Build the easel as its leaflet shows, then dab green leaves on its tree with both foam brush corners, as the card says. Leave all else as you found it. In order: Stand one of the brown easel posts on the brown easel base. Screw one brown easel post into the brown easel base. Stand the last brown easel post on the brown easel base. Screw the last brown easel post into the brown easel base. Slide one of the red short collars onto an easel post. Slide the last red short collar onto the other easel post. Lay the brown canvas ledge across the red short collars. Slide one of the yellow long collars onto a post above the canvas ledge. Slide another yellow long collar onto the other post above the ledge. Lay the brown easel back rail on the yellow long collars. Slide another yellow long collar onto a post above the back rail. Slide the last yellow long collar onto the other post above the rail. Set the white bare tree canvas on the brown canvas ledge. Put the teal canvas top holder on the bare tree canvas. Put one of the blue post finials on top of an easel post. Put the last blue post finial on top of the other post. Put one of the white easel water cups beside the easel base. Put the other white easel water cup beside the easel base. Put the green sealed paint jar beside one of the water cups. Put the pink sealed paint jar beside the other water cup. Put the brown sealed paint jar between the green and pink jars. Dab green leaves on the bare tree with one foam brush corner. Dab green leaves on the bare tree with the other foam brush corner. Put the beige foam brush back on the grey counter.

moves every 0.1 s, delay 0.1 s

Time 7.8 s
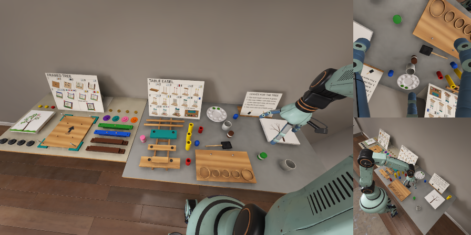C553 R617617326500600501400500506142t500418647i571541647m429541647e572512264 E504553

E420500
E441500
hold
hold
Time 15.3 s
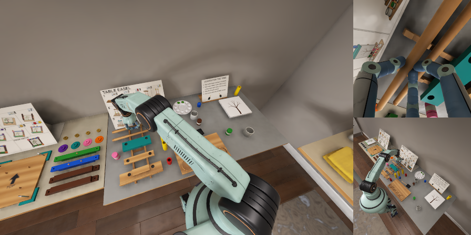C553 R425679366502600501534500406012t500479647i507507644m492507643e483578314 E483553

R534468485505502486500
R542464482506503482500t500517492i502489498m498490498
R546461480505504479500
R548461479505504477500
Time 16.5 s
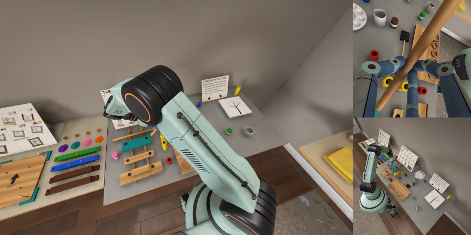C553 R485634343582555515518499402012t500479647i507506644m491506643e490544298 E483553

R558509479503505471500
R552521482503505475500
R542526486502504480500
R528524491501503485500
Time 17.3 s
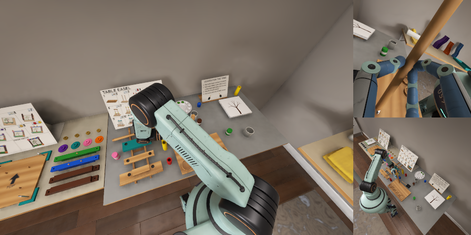C553 R519643332600500508508500400012t500479647i507506644m491506643e485563309 E483553

hold
R500503497499500499500
R500506495
R500507496499500499500
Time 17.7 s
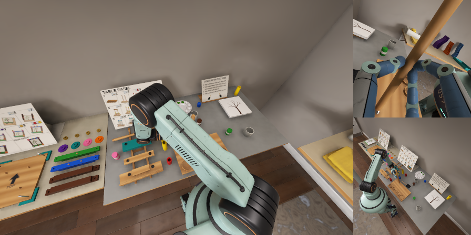C553 R519643332600500508508499400012t500479647i507506644m491506643e484563309 E483553

R500506498
hold
hold
hold
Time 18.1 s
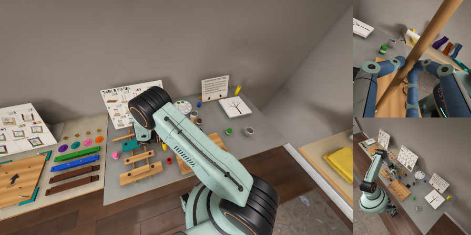C553 R519646331600499508508498400012t500479647i507506644m491506643e483566309 E483553

R500501501
R500504501
R500505500500500501500
R500504500
R500503500
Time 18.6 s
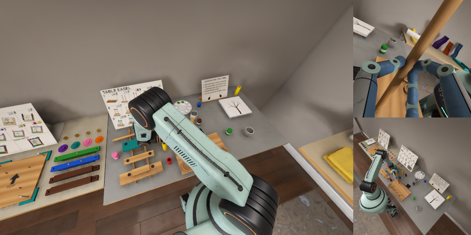C553 R519647331600500508508498400012t500479647i507506644m491506643e483566309 E483553

R500503500
R500502500
R500502500
R500502500
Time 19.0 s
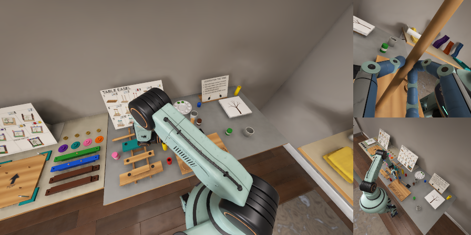C553 R519648331600500508508498400012t500479647i507506644m491506643e483567309 E483553

R500502500
R500503500
R500500500
R500499500
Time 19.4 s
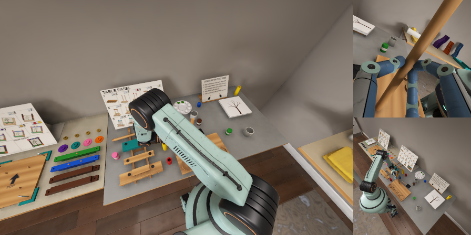C553 R519649331600500508508498400012t500478647i508506644m491506643e482568309 E483553

hold
hold
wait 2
R499500500500503500500
R499500500500506500500
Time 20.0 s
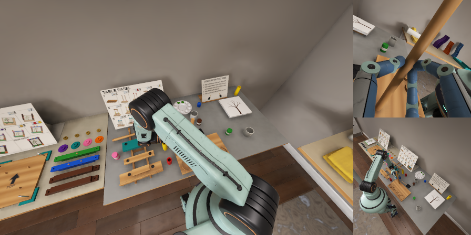C553 R519649331600500508508498400012t500478647i507506644m491506643e483568309 E483553

R499500501500508500500
R499500501500509500500
R499500501500509500500
R499500501500509499500
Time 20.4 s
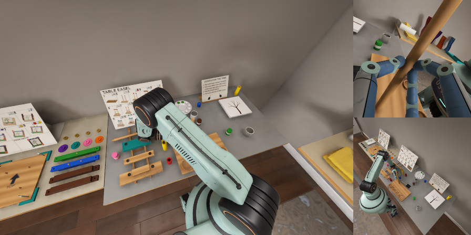C553 R519649331600501495495498400012t500478647i507506644m491505643e484570312 E483553

R499500501500509499500
R499500501500509500500
R499500501500508500500
R500500501500508500500
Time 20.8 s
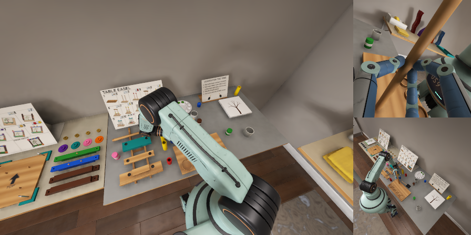C553 R519649331599500483483498401012t500478647i507506644m491505643e487572316 E483553

R500499500500507500500
R499498500500504500500
R500498500500502500500
hold
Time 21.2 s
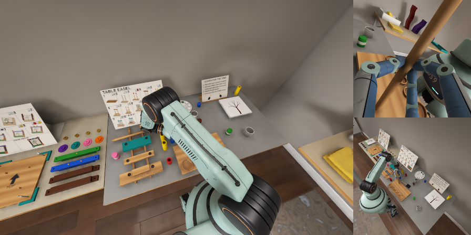C553 R519649331596500473473498404012t500478647i507506644m490505643e489574319 E483553

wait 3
R500499499t500510496i500497499m500496499
R500500499t500499500i501500500m501500500
Rt500498500i502501500m498501500
Rt500496499i504502500m496502500
Rt500493499i514507501m489506501
R500500500t500493499i515507502m488506502
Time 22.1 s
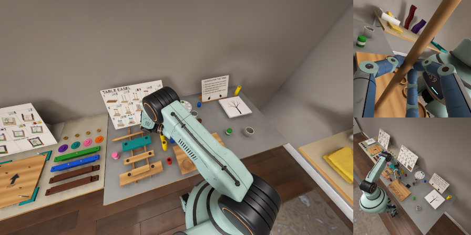C553 R519649331596500473473498404016t500474647i508507643m489506643e489574319 E483553

Rt500498500i512505503m490505503
Rt500502500m494503502
R498500501t500505500i500499501m500500501
R491498503t500505500
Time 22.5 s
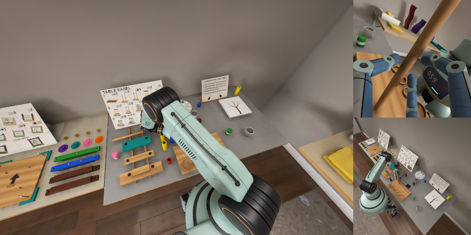C553 R519649331596500473473498404038t500470647i522513646m477513646e489574319 E483553

R483496505501500500500t500501500i500499500m500501500
R481493505502500502500t500504498i495497498m505497498
R484489504504500504500t500501500i500501500m500501500
R489479504508501509500t500505499i495497498m505497498
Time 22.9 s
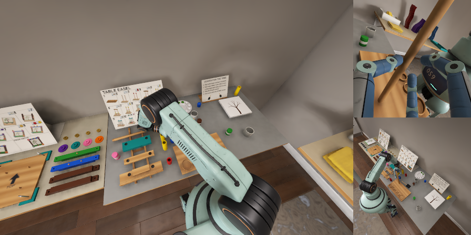C553 R514648333596501473473499404035t500474646i522512646m478513646e488574318 E483553

R493471503513501514500t500508498i490494496m510495496
R497464502516502518500t500511496i486492494m514492494
R498462501517503520500t500497501i504503502m496502502
R499462501517504521500t500493503
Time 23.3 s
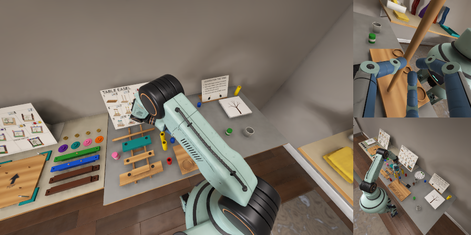C553 R509636334593526474471510405014t500483644i512507642m488507642e493555312 E483553

R500462501517505522500
R502464500517507522500
R503465500516508522500m498501501
R505466500515509522500
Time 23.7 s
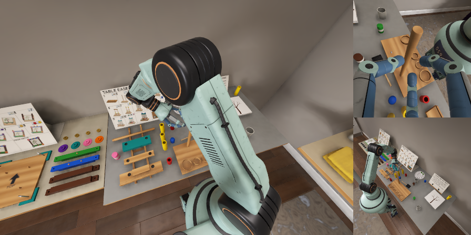C553 R508620335577561479458523412030t500476647i520512646m480512646e509529300 E483553

R508468499514509522500
R512471498513510522500
R515475497512511522500
R519482496512511523500
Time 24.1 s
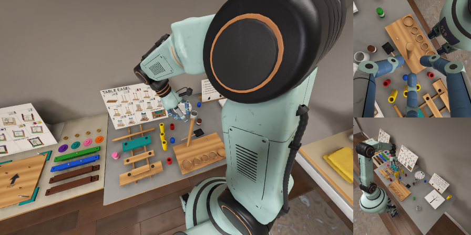C553 R511607335549586486438523425032t500476647i520512646m479512647e529513284 E483553

R520489495511511523500
R518497496509510521500
R514504497507508518500
R507508498504506513500
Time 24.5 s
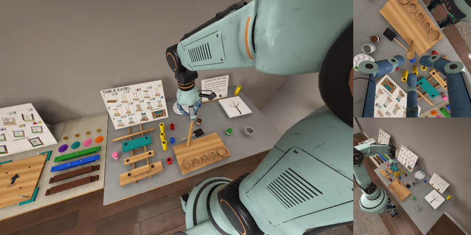C553 R518602333515599496421509439032t500476647i520512646m479512647e546506265 E483553

R503508499503504508500
R501505500501502504500
hold
hold
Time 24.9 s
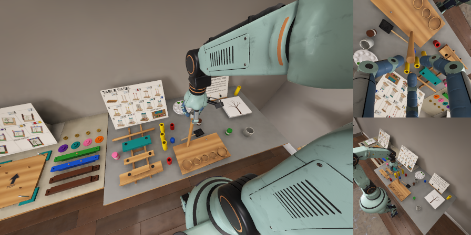C553 R520605333500600500416500445032t500476647i520512646m479512647e549505260 E483553

hold
R502509501
R503518501
R502520501
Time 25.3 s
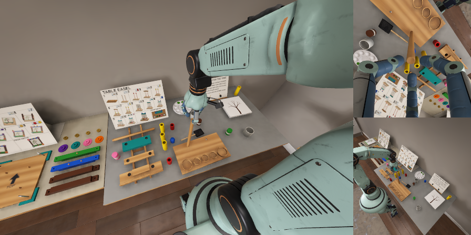C553 R520607333500600500416500445032t500476647i520512646m479512647e548506261 E483553

R501518500
R500511500
hold
hold
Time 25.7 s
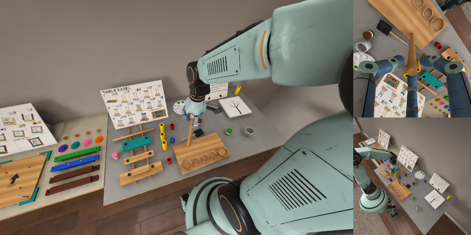C553 R521614333500600500416500445032t500476647i520512646m479512647e547506264 E483553

hold
Rt500512500i491494500m510494500
hold
Rt500511500i490494500m510494500
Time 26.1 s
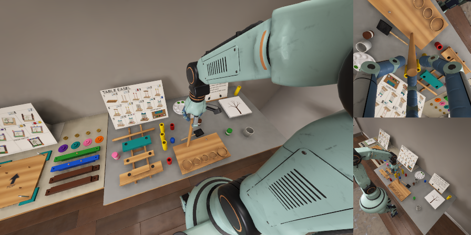C553 R521614333500600500416500445022t500482647i517510647m483510647e547506264 E483553

Rt500503498i496498498m504498498
Rt500505496i494497496m508495495
Rt500506496i494496495m509495494
Ri495497497m507495495
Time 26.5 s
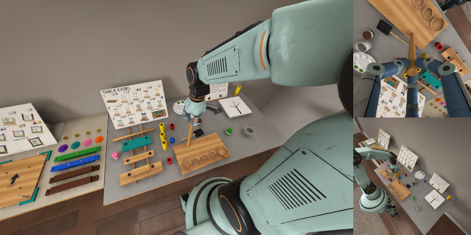C553 R521614333500600500416500445013t500486646i512507646m486508647e547506264 E483553

Rt500505498
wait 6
R500499499500524500500
R500499499501548500500
R500499499501556500500
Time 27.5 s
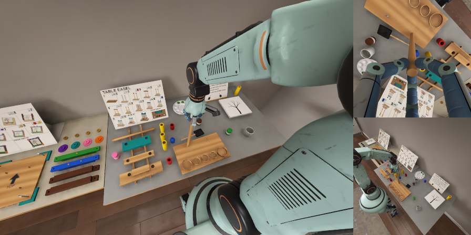C553 R521614333500600500405500468013t500486646i512507646m486508646e547506264 E483553

R499499500500555500500t500507497i494497497m508494496
R499499500500556500500t500507496i492496496m510493495
R500499500500556500500t500508496
R500499500501556500500
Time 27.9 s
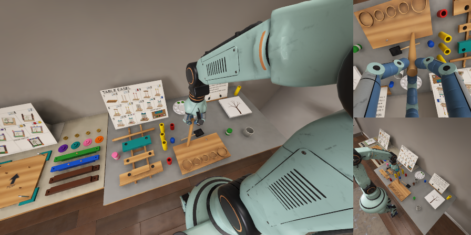C553 R521615333500600500414500550013t500486646i512507646m487508646e547506264 E483553

R499499500501555500500
R499499500500557500500
R500499501500556500500
R500499501501555500500
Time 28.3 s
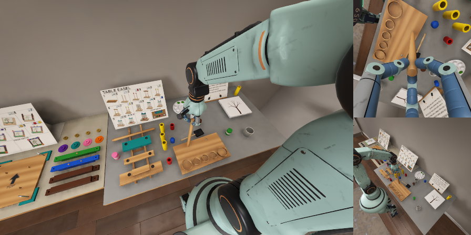C553 R520615333500600500481500598013t500486646i512507646m487508646e547506265 E483553

R500499500501557500500
R500499500500557500500
R500499501500556500500
R500499501501555500500m509492494
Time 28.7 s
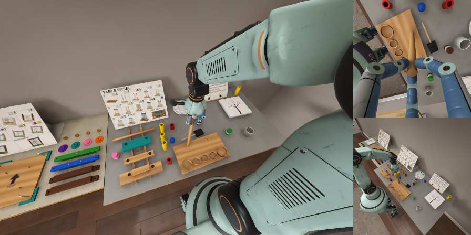C553 R520615334500600500562500578013t500486646i512507646m487508646e547506265 E483553

R501499500501556499500
R501499500500556500500
R501499501500557500500
R501499500501556499500
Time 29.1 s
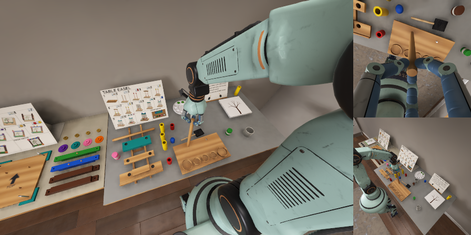C553 R521615334500600500600500504013t500486646i512507646m487507646e547506265 E483553

R501499500501555499500
R501499500501556500500
R501499500501553500500
R501499499500532500500
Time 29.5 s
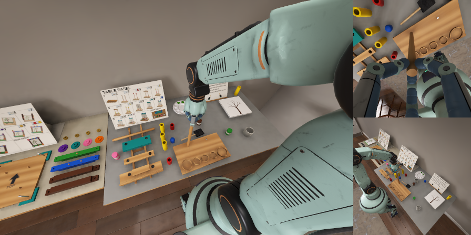C553 R521615334500600501569500428013t500486646i512507646m486507646e547506265 E483553

R500499500500511500500
R500499500500502500500t500506497i494497497m508494495
Rt500505498i496498498m506495496
Rt500504498i497499498m505496497
Rt500501499i499500499m502499499
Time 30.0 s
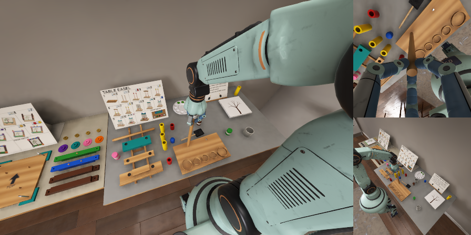C553 R521615334500600500554500416014t500485646i513507646m486508646e547506265 E483553

Rt500499500i501500500m499500500
Rt500497500i502501500m497501500
Rt500495500i504502500m496502500
Rt500493500i506504501m495504500
Rt500495500m496503500
Rm498502500
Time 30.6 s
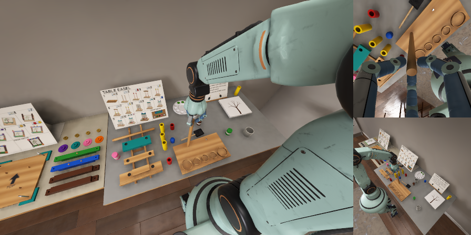C553 R521614334500600500554500416026t500479646i517510646m481510646e547506265 E483553

R500500500500496500500
R500500500500475500500
R500500500499453500500
R500500500499444500500
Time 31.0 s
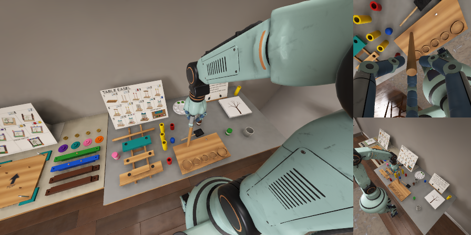C553 R521614334500600500575500433029t500477646i519511647m480511646e547506265 E483553

R500500500500443500500
R500500499500441500500
R500500499499441500500i501500500
R500500500499443500500
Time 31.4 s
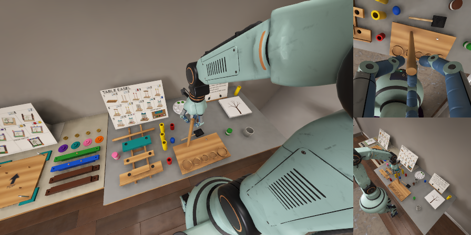C553 R521614333501600501599499516029t500477646i519511647m480511646e547506264 E483553

R500500500499442501500
R500500500499442501500
R500500500499442500500
R500500500500442500500
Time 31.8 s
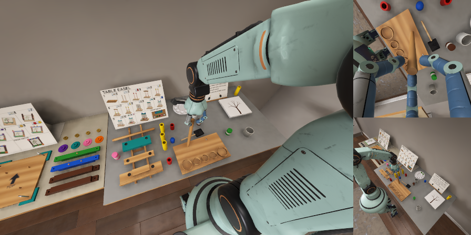C553 R521614333500600500551500586030t500477646i520511647m480511646e547506265 E483553

R500500500500441500500
R500500500499441500500
R500500500499442500500
R500500501499442500500
